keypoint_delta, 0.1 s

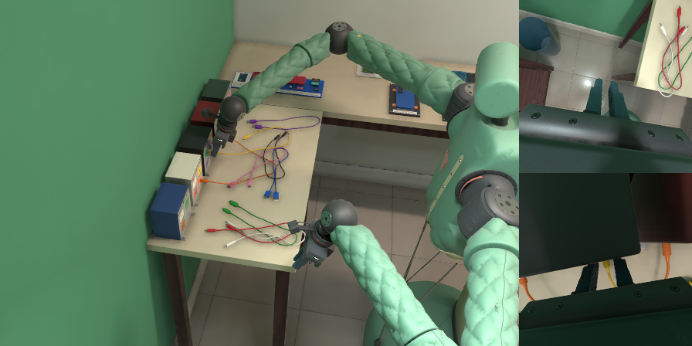R -148 1319 1538, -33 94 6, 19 0 98, 25. L 113 1167 915, -42 90 8, 18 0 98, 12. Base. Camera 1366, 1 68 73, 100 -1 0

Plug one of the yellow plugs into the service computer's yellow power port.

R500500500501499505500499496 L500500500 B500500500
